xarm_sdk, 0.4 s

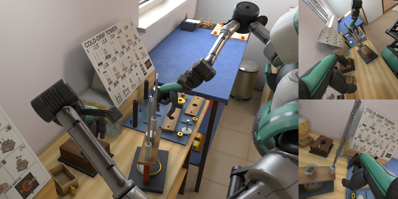R 435 -72 980, 6 22 -97, 96 -27 0, 20, tips 15 22 124, 15 71 126, 6 43 73, -10 41 65, -22 40 58. L 490 298 1100, 0 0 -100, -21 98 0, 66, tips 15 -6 124, 24 -86 125, 6 -87 126, -10 -40 66, -21 -39 60. Base. Camera 186 704 1565, 31 -78 -55, -92 -40 4
right.set_servo_cartesian([435.2, -71.9, 980.0, -179.9, -13.2, 74.3])
right.set_gripper_position(179)
right.move_thumb(15.1, 21.9, 124.2)
right.move_index(14.9, 71.5, 125.7)
right.move_middle(6.4, 42.8, 73.1)
right.move_ring(-9.8, 40.6, 64.7)
right.move_little(-21.7, 39.7, 57.7)
left.set_servo_cartesian([490.0, 298.3, 1099.9, 179.9, -0.1, -167.8])
left.set_gripper_position(580)
left.move_thumb(15.3, -6.1, 124.4)
left.move_index(24.0, -86.5, 125.4)
left.move_middle(6.3, -86.9, 125.7)
left.move_ring(-9.9, -40.1, 65.9)
left.move_little(-21.5, -38.7, 59.7)
base.move(0.0, 0.0, 0.0)

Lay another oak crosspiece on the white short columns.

right.set_servo_cartesian([434.6, -73.6, 980.5, -180.2, -12.3, 74.4])
right.set_gripper_position(187)
right.move_thumb(15.2, 21.8, 124.2)
right.move_index(14.9, 72.5, 125.7)
right.move_middle(6.4, 43.1, 74.2)
right.move_ring(-9.8, 40.6, 66.2)
right.move_little(-20.9, 38.6, 59.8)
left.set_servo_cartesian([489.9, 297.8, 1099.8, 179.9, -0.1, -167.8])
left.move_thumb(15.5, -6.0, 124.4)
left.move_index(24.0, -86.6, 125.5)
left.move_middle(6.3, -87.0, 125.7)
left.move_ring(-9.9, -40.2, 65.8)
left.move_little(-21.2, -38.7, 59.9)
